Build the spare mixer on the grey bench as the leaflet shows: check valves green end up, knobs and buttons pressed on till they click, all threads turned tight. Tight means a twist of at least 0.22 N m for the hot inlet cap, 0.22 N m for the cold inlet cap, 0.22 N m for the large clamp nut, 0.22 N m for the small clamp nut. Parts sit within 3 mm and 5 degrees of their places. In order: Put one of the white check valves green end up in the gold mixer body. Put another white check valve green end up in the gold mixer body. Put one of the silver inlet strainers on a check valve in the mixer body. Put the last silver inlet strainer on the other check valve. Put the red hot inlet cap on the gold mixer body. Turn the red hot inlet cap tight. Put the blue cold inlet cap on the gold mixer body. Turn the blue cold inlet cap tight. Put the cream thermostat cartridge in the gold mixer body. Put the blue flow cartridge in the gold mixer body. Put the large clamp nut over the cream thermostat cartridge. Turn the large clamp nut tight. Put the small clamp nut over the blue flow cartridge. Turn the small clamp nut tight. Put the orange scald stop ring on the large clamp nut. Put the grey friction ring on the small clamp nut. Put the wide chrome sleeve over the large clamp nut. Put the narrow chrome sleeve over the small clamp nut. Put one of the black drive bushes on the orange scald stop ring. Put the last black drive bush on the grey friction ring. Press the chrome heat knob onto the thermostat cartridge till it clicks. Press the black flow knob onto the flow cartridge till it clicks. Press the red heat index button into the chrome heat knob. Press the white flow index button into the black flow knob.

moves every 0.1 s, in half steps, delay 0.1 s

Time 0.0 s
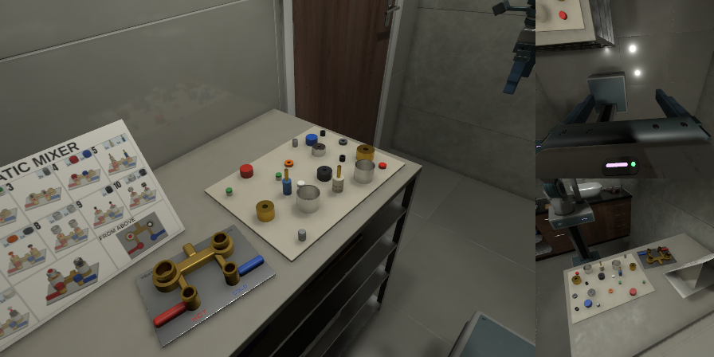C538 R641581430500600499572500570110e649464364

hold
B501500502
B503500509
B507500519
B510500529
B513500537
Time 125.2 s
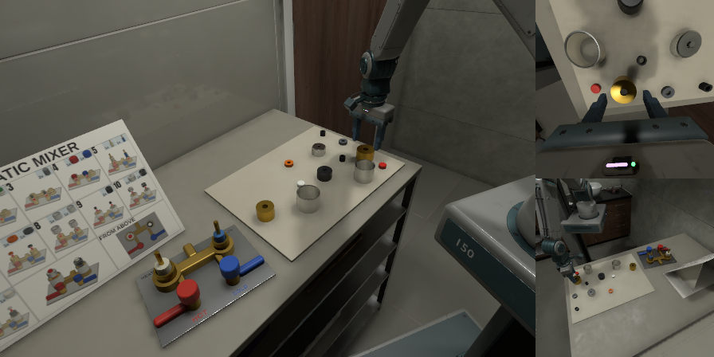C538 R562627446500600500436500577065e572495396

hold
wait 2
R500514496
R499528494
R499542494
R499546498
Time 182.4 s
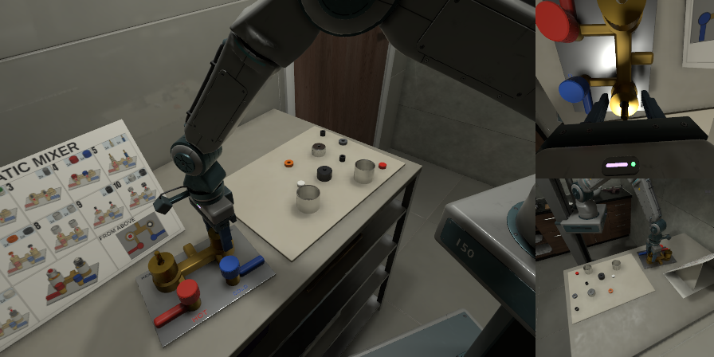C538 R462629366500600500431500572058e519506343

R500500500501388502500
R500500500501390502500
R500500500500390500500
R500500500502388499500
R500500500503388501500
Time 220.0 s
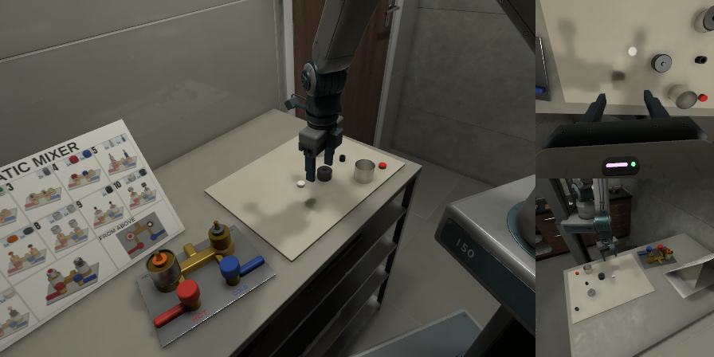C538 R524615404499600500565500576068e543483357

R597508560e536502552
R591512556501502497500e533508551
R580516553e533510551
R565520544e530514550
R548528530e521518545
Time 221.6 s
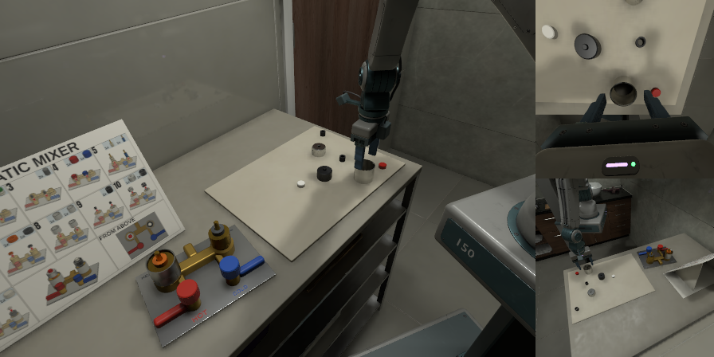C538 R556625423500600500566500575068e556488380

R499544498
R500534500
R501518502
hold
R499502498
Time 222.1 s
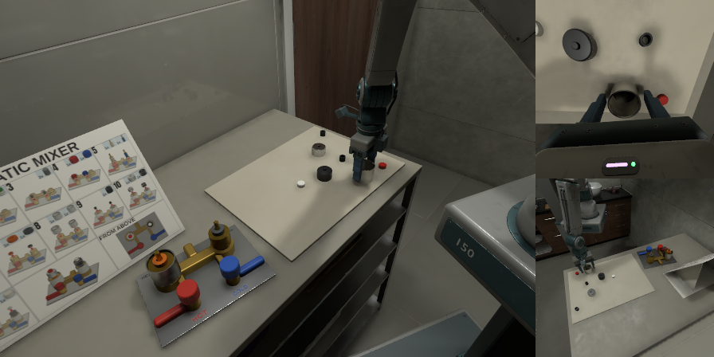C538 R555633423500600500566500575068e556494386

R500500500501500502460
R500500500500500500460
R500500500500502500460
R499500498500500500490
R500500500500500500490
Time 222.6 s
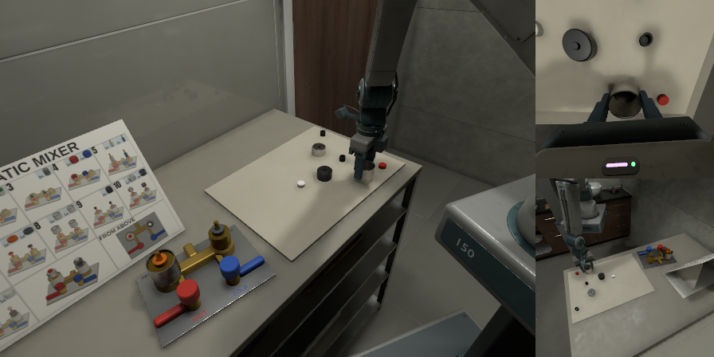C538 R555634422500600500566500575052e556494386

R501500502500500500490
R500500500
hold
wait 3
R499486498
R493470494
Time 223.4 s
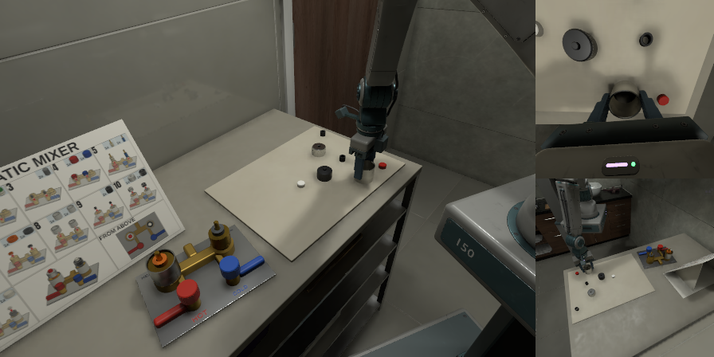C538 R555634422500600500566500575052e556494386

R472456482
R447450468
R428452455
R417460446
R412470445e453488425
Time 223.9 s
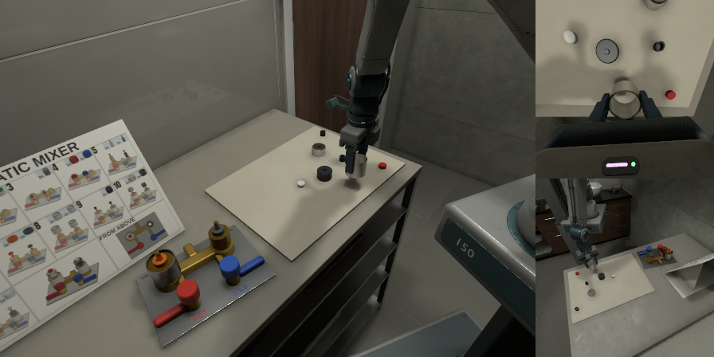C538 R546623417500600500566500575052e551487374

R407474445e457492428
R406476443e460494430
R409476444e466496432
R412476445498500501500e469500435
R409476444
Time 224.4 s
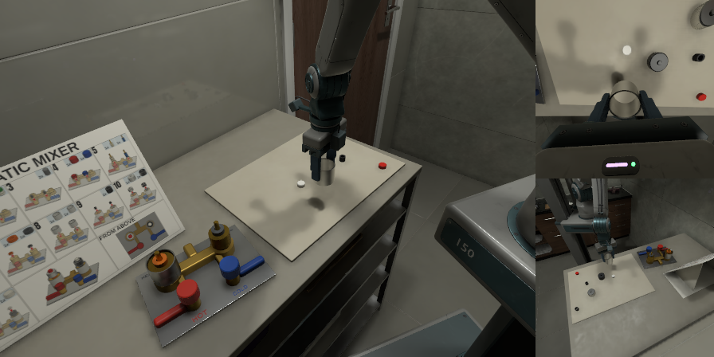C538 R522616402500600501566499575052e540484355

R409476444
R409476444
R409476444
R409476444
R409476444
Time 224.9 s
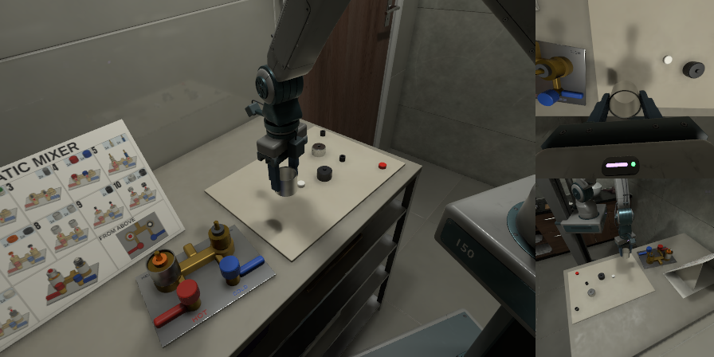C538 R498610387500600500566500575052e534485340

R410476445
R412476445
R415480447
R421488451
R431494458
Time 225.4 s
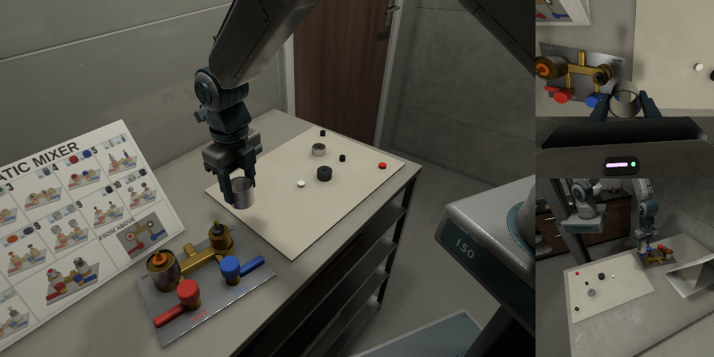C538 R474604373500600500566500575052e528490329

R450508469
R466520481
R484522490
R494514496
R500504500
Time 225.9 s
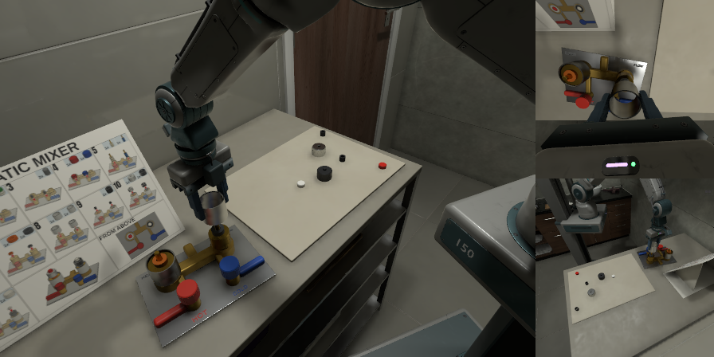C538 R462606366500600500566500575052e523497325

hold
hold
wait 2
R499512503
R498528505
R499542503e483526501
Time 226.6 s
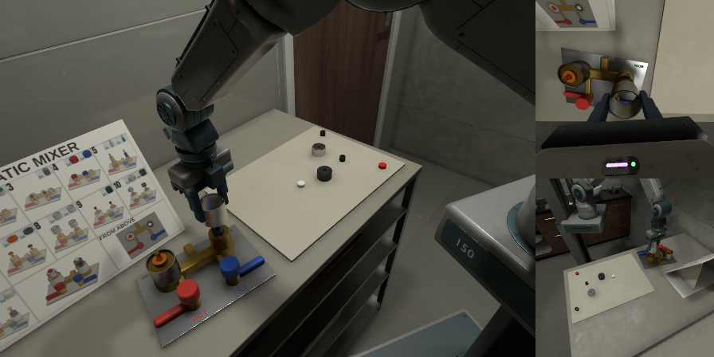C538 R462608366500600500566500575052e522498326

R500548500e482528500
R502540499
R500530500
R500526500
R500530500
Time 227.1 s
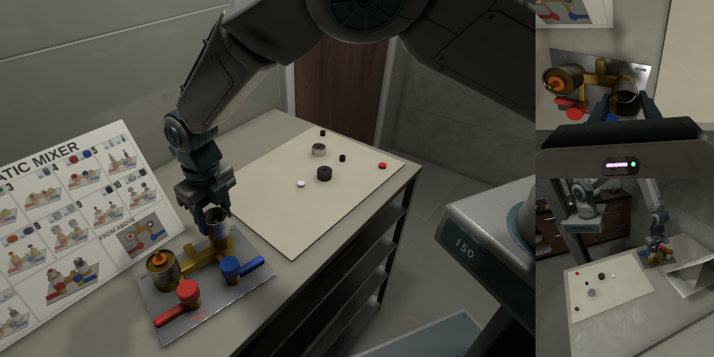C538 R462618366500600500566500575052e518504326

R500538500
R501542502
R500534500
R500522500
R500510500
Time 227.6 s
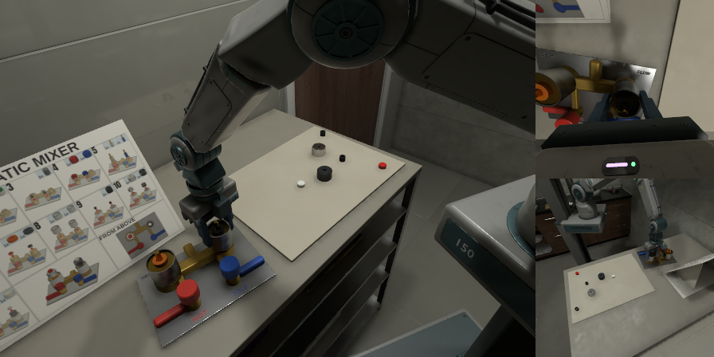C538 R462627366500600500566500575052e516509328

hold
hold
R500504500500500500513
hold
hold
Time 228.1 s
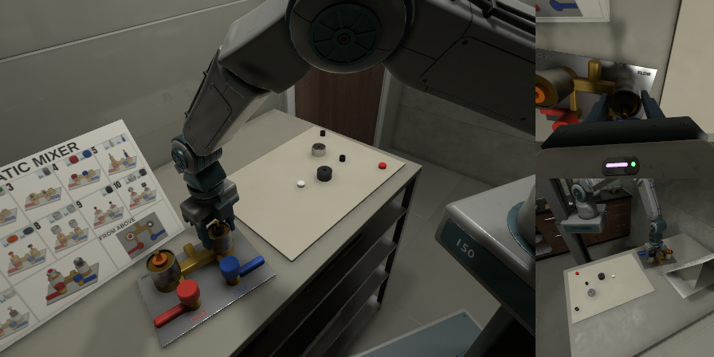C538 R462629366500600500566500575065e515510328

hold
R500490500
R500474500
R500452500
R502430499
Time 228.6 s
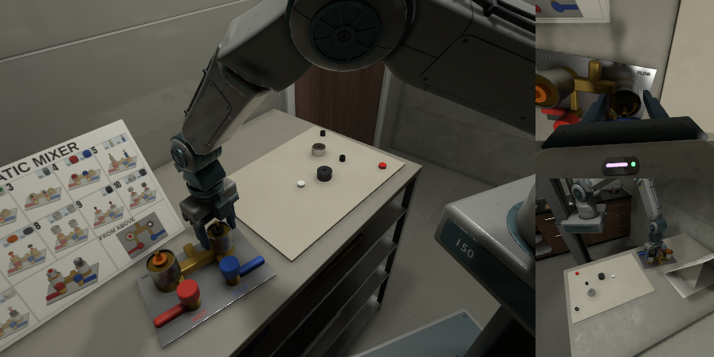C538 R462627366500600500566500575065e516509328

R511426508500500500493
R525440524
R546462545500500500492
R566484564
R580500575500500500492
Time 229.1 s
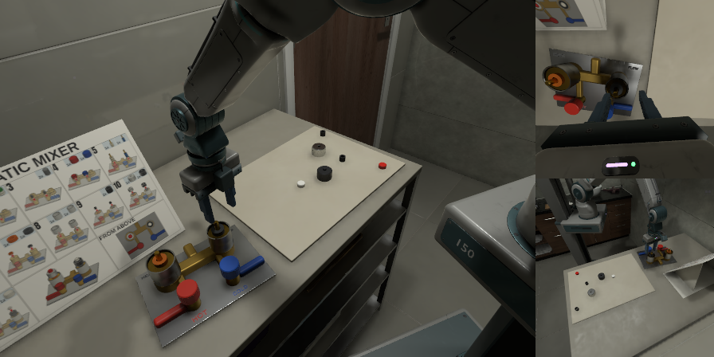C538 R467611371500600500566500575050e522497329

R584510579e519482549
R583514580500500500492e518488551
R583516580e518492556
R585516581
R585516581
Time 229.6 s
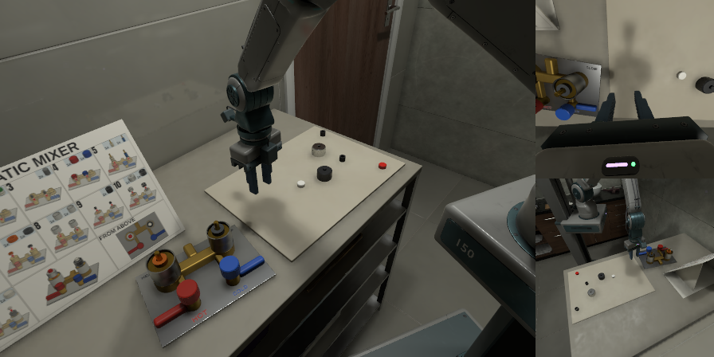C538 R488613391500600500566500575034e528492342

R583516580
R583516580
R583514580500500500497
R584514579
R584516579
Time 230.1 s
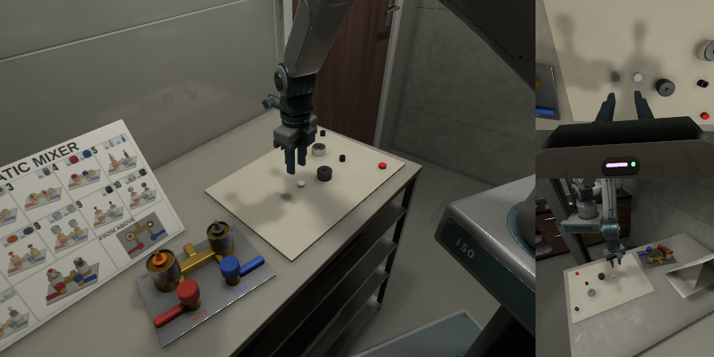C538 R510618412499600500566501575033e535492359

R584516579502500499500
R582516579
R581518577
R575520573
R567522566
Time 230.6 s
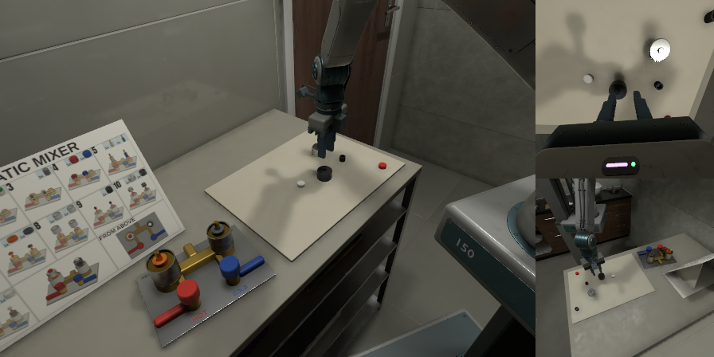C538 R532622433500600500566500575031e544495377

R554526552
R540534537e510532535
R524532522e500528524
R509522509e500518513
R501510502
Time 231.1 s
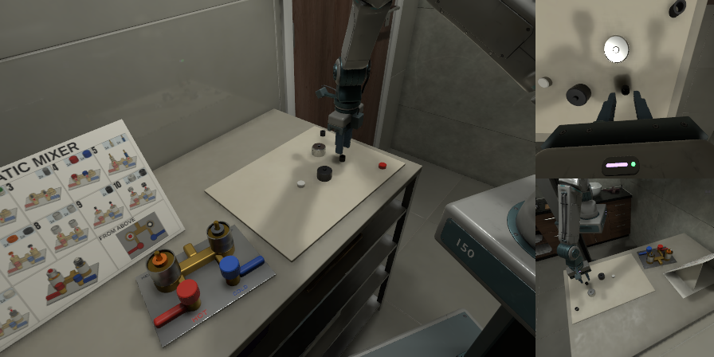C538 R545629445500600500566500575031e549503388

hold
hold
hold
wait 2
R499512498
R498522496
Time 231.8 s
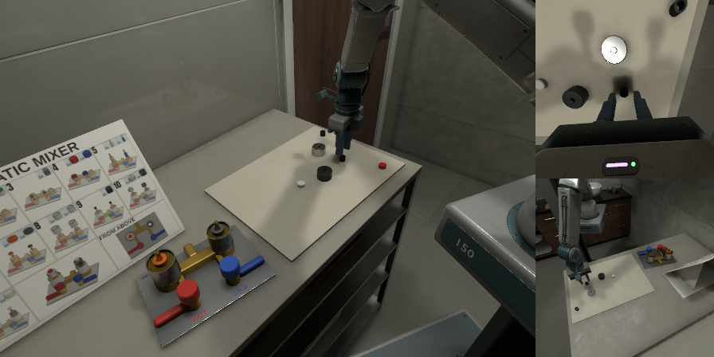C538 R545631445500600500566500575031e549504389

R499530498
R500530500
R500524500
R497514499
hold
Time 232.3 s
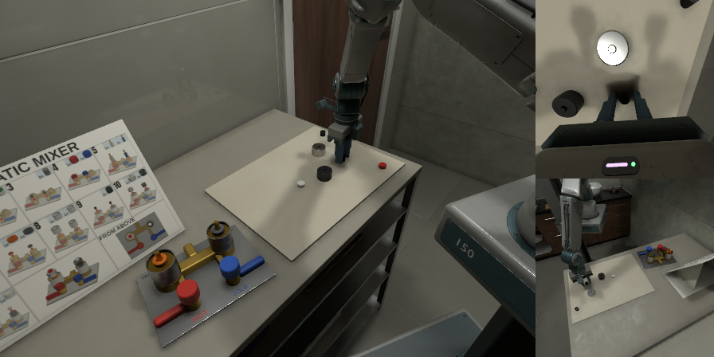C538 R545638445500600500566500575031e549508391

hold
R500500500500500500469
hold
hold
hold
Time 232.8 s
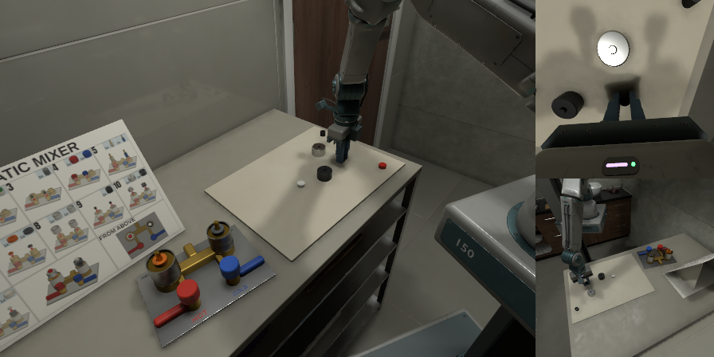C538 R545638445500600500566500575017e549508392

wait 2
R499484498
R495468494
R476452478
R456448459
R435454442
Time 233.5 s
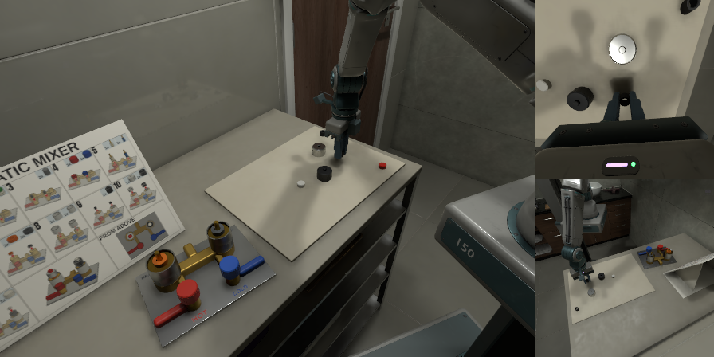C538 R542631442499600500566500575017e548504388

R425464431499498498500
R419474428
R418478426
R418482426
R418482426
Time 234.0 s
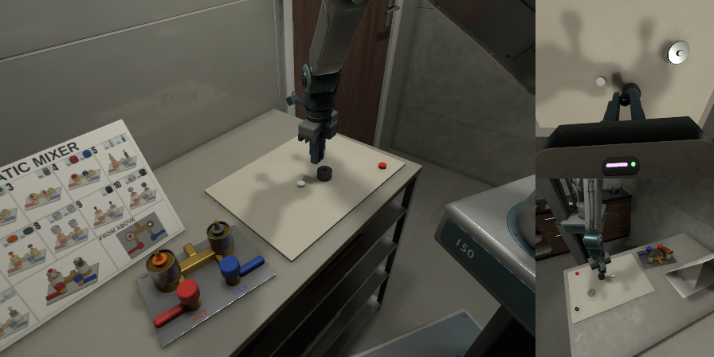C538 R521623424500600500565500576017e539496372

R418482426498498501500
R416480427
R416480427e470498432
R417482424500498500500
R418482426
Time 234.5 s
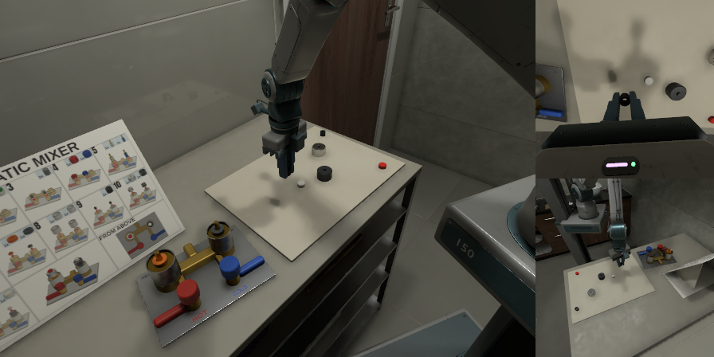C538 R500618405500600500565500576017e531494355

R419482428
R419482428
R416482427500498500500
R416482425
R418482426498498501500
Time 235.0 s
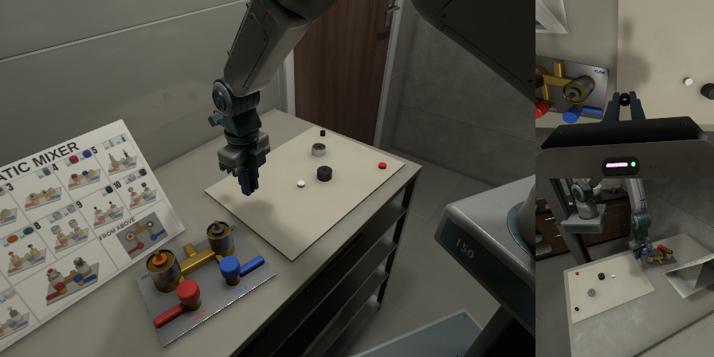C538 R478613386500600500563499577017e525496339

R418482426
R419480428
R418482426
R418482426501498502500
R420484430e477536462
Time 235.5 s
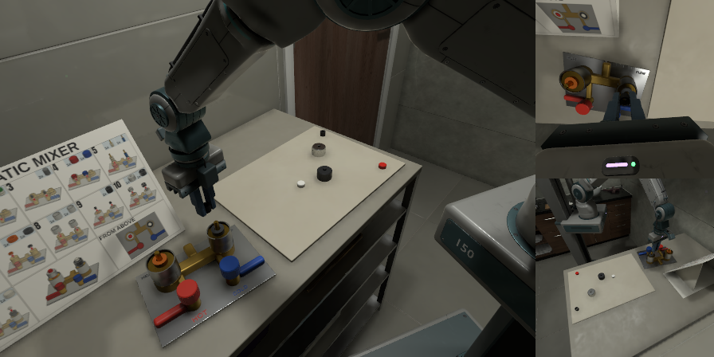C538 R456608366500600500563500578017e520501328

R422486433e476542467
R429494439
R438504445498498501500
R457518461
R473528475
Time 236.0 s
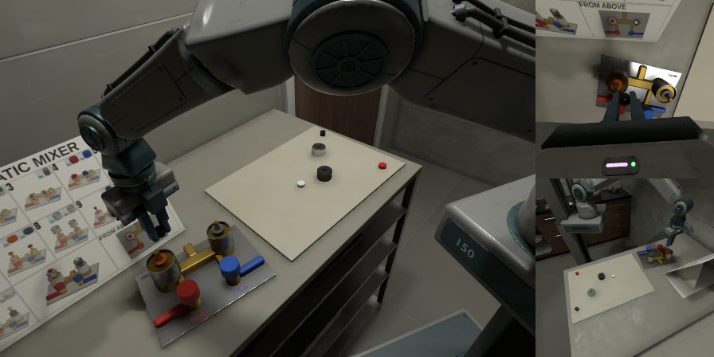C538 R438607350500600500562500579017e514512320

R486526489
R494516496
hold
hold
hold
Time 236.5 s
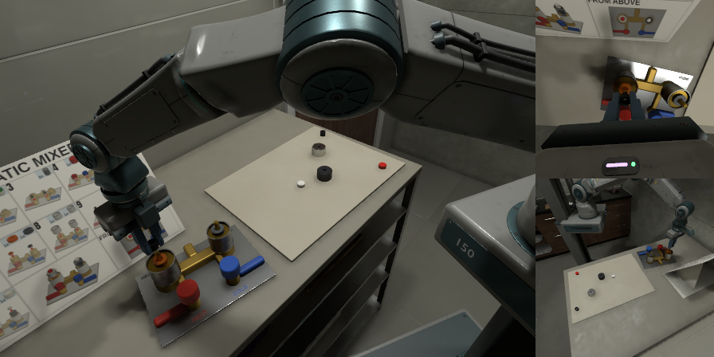C538 R435612348500600500562500579017e512518320

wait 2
R500510500
R500520500
R501522502
R501518502
R500524500
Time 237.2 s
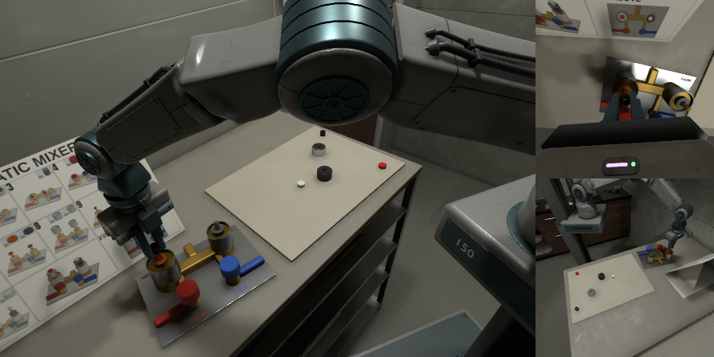C538 R435615348500600500562500579017e511519320

R500530500
R500526500
R500516500
hold
hold
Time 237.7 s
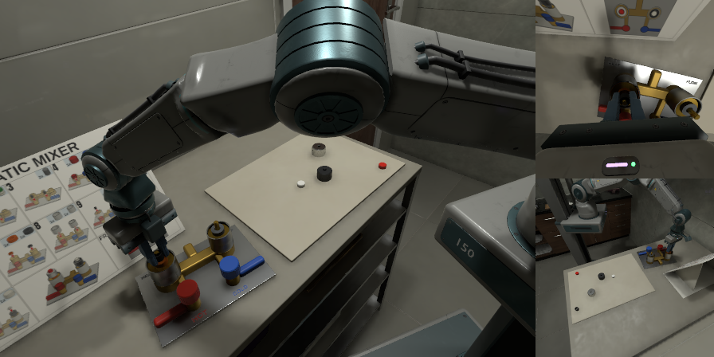C538 R435620348500600500562500579017e510523321

R500502500500500500513
hold
hold
hold
R502496499
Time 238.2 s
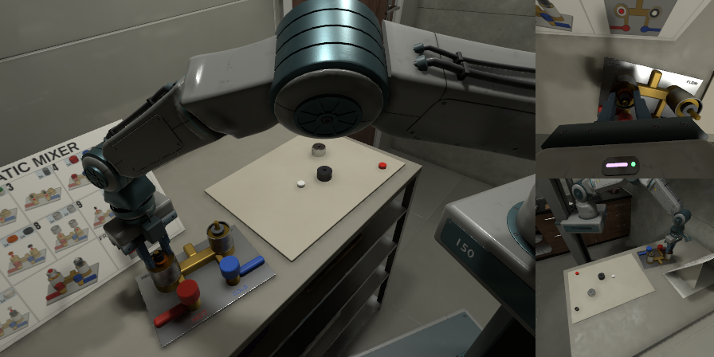C538 R435621348500600500562500579030e510523321

R500484500
R501470502
R508456512
R521452525
R537462551
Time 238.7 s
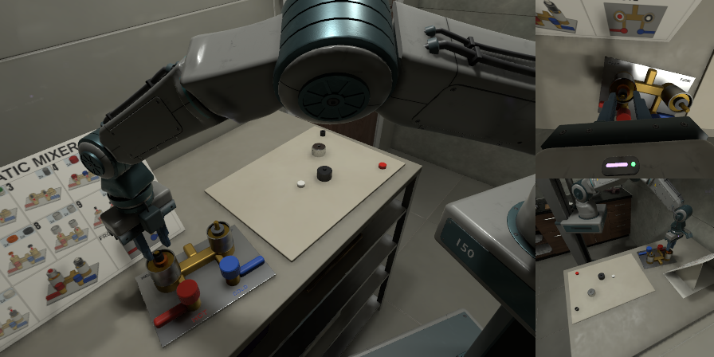C538 R436614349499600500562500579030e511519321

R555478574500502500500
R564494589
R568504592502502499503e513472536
R567510590e511480537
R567512590500502500500
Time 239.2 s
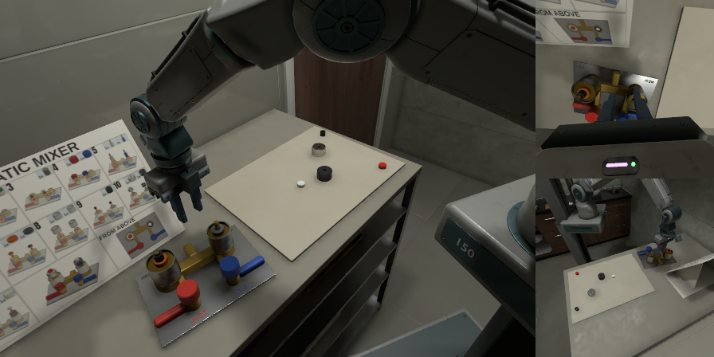C538 R452611370500600500563500578033e516508328

R568510592500502500500
R568510592
R565510591502502499500
R568510592
R568510592500502500500
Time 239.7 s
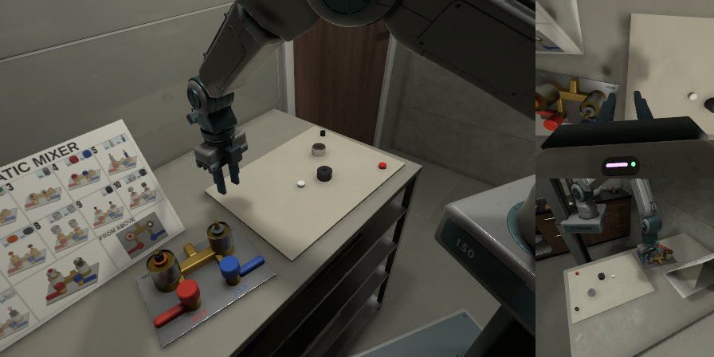C538 R469614393500600500564500577033e520503341

R567510590499502498500
R567510590
R568512592500502500500
R568512592e519510558
R566510593502504499500
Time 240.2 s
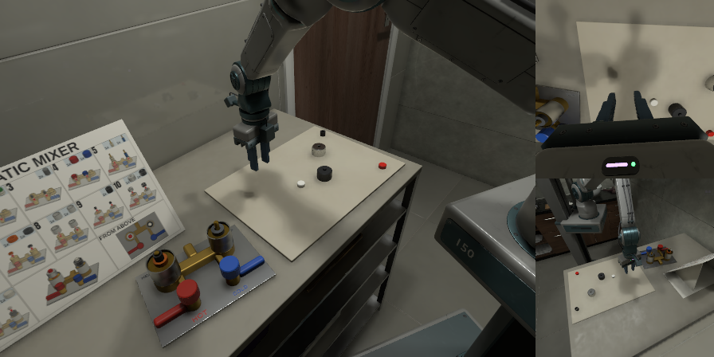C538 R487616417500600500565501576033e525503357

R565510591
R566510593500502500500
R568510592
R567510590500502500500
R567510590
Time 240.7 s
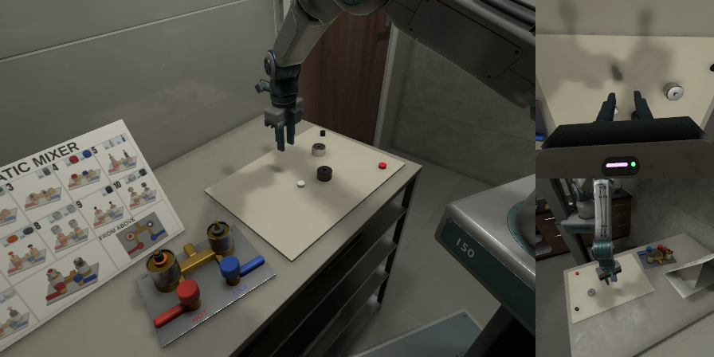C538 R505619441500600499566500575033e532508374

R568510592503502501500
R568510592
R567510590500502500500
R564512589500504500500
R563514585
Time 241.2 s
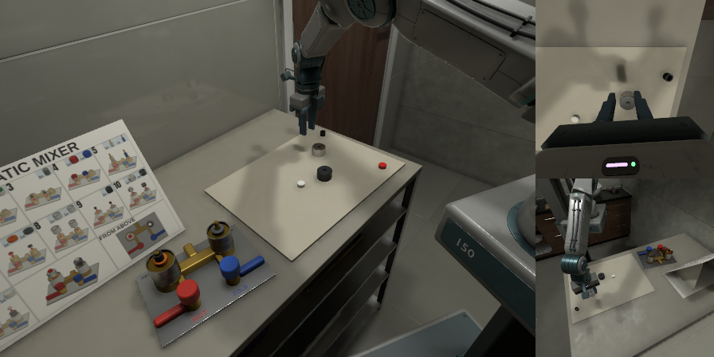C538 R522622465500600500568500573033e541516390

R557516577
R550520567
R537528549
R524532533
R510526515
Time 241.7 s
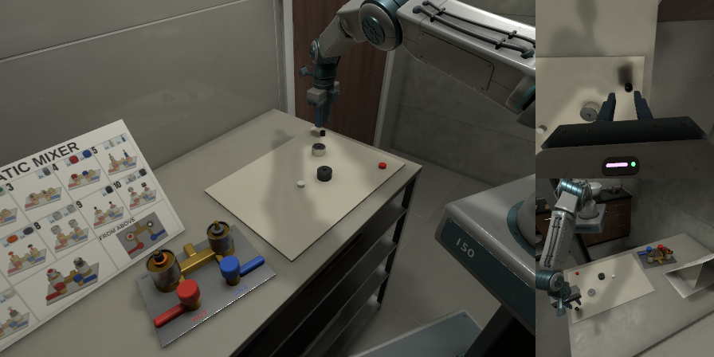C538 R535628482500600500569500573033e552530404

R503516505
R498506501
hold
hold
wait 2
R499512498
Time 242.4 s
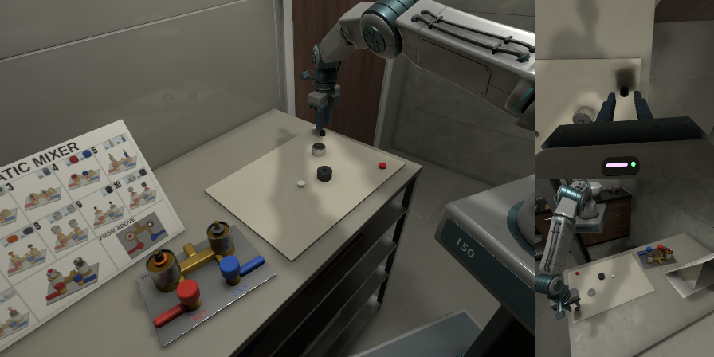C538 R536631483500600500569500573033e554534405

R499522498500502500500
R499532498
R500532500
R500526500
R500512500
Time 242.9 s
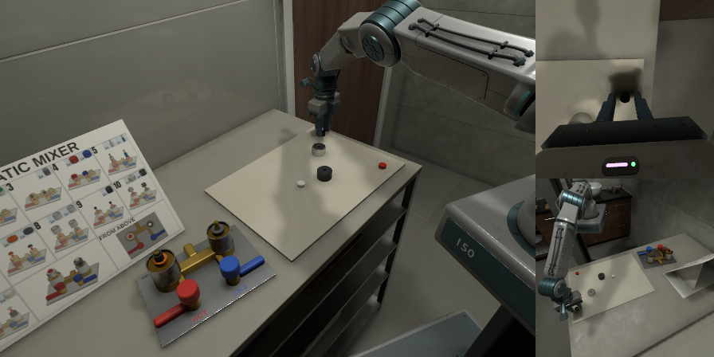C538 R536638483500600500569500572033e554538406

R500504500
hold
R500500500500500500467
hold
hold
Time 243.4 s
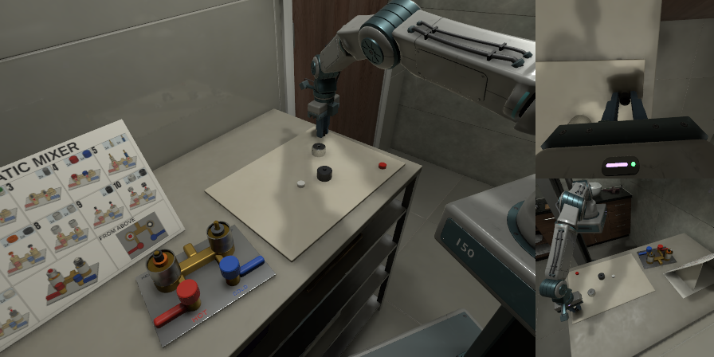C538 R535638483500600500569500572017e554540406

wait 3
R499486498
R496470491
R480454467e471446472
R464450442
R449456420
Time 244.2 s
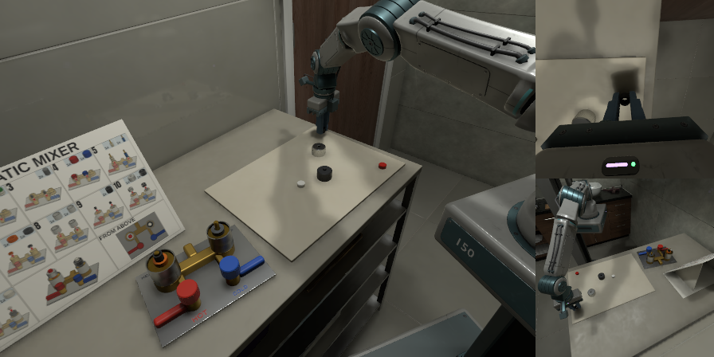C538 R534633481499600500569500572017e551533404

R446464410
R444474405
R441478404
R439480405
R441480404
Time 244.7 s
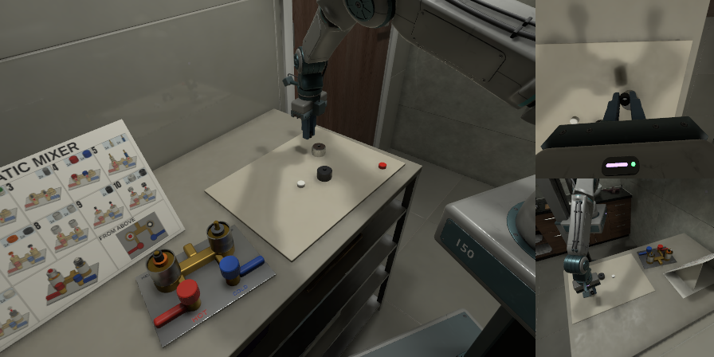C538 R520624458500600501569500572017e540515388

R441480404
R441480404
R441480404
R441480404
R441478404e475474428
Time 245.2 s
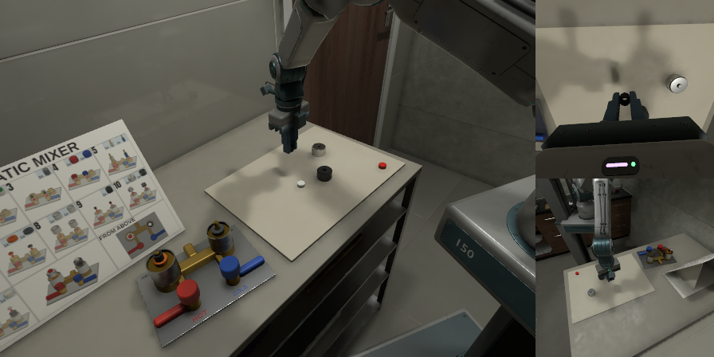C538 R504619433500600501569500572017e532504370

R442480406e476478427
R442480406
R443480403
R441478404497498499500
R441480404
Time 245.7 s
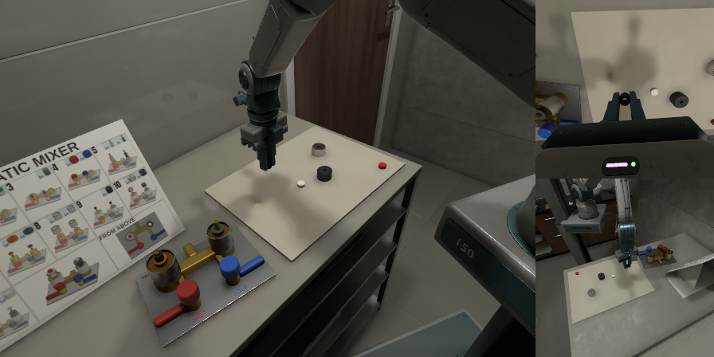C538 R489614408500600501569500572017e527498351

R442480406
R442480406
R443482408
R444484411
R450490418
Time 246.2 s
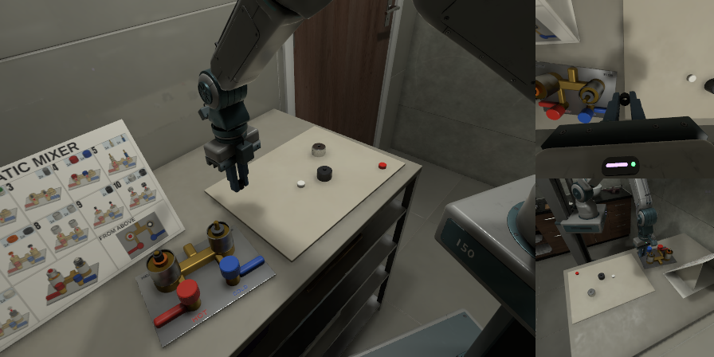C538 R473608383500600500569500573017e524496335

R455498424
R466512443
R476520463
R488522484
R495516494
